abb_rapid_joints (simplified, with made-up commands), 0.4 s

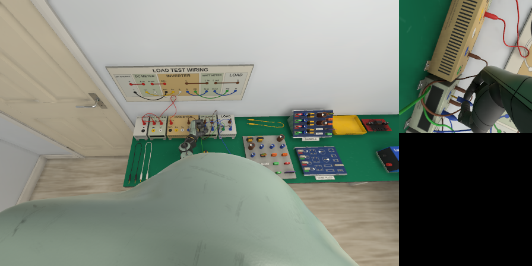R joints -29 3 66 -96 -34 28, 633 117 99, 68 -66 -32, 70 72 0, 0, tips 22 44 129, 25 66 131, 8 54 75, -14 52 67. Torso joints 839. Base. Head 15 61. Camera 93 17 1001, 46 12 -88, 26 -97 0
MoveAbsJ [-29.1,2.8,65.9,-95.6,-33.7,27.9], v10, fine, tool0;
g_MoveTo 0.0;
Set_thumb [22.1,43.6,128.5];
Set_index [24.6,65.9,131.4];
Set_middle [8.3,54.3,75.4];
Set_ring [-13.6,52.4,67.1];
Set_torso [839.2];
Set_base [0.0,0.0,0.0];
Set_head [15.1,61.4];

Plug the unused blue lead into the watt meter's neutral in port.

MoveAbsJ [-29.0,1.5,70.8,-90.2,-33.5,21.3], v60, fine, tool0;
g_MoveTo 0.4;
Set_thumb [26.6,65.5,115.5];
Set_index [29.5,45.1,116.5];
Set_middle [8.3,54.3,75.5];
Set_ring [-13.6,52.3,67.2];
Set_head [15.2,61.4];
